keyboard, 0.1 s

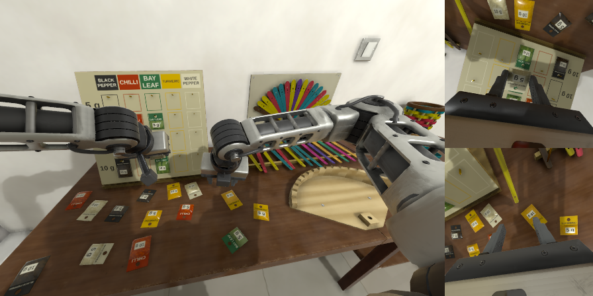R -1 322 328, -6 91 42, 100 9 -4, 57. L -199 251 371, -12 71 70, -98 4 -20, 45. Base. Camera 420, 0 53 85, 100 0 0

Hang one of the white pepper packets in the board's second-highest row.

R> d21 f7 s9 k4 e1 L> d17 r11 w17 i4 j1 x3
